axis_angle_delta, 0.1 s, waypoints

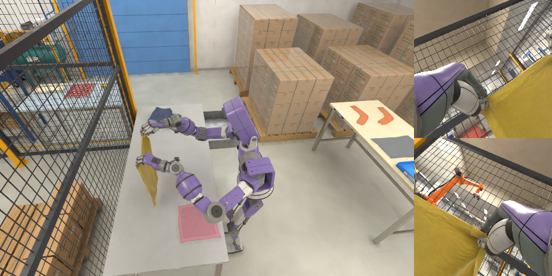R 644 -150 1362, 77 28 -57, 53 20 82, 0, tips 17 46 121, 21 60 126, 4 60 126, -12 53 122. L 643 80 1362, 77 -28 -57, -54 18 -82, 0, tips 16 -46 122, 22 -55 126, 5 -51 123, -13 -49 121. Base. Camera 369 895 2262, -8 -73 -68, -99 11 1

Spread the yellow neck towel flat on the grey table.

right position: 0.1 -0.2 0.0; rotation: 0.47 -0.53 0.71 0.9; thumb: 0.2 2.0 -1.0; index: -0.1 -2.0 -0.8; middle: 0.1 -1.1 -0.5; ring: 0.0 0.0 0.0
left position: 0.1 -0.1 0.0; rotation: -0.89 0.30 -0.36 0.6; thumb: 0.2 -2.2 -1.2; index: -0.2 1.8 -0.9; middle: 0.0 0.6 -0.3; ring: 0.0 0.0 0.0
base: -0.1 0.0 0.0
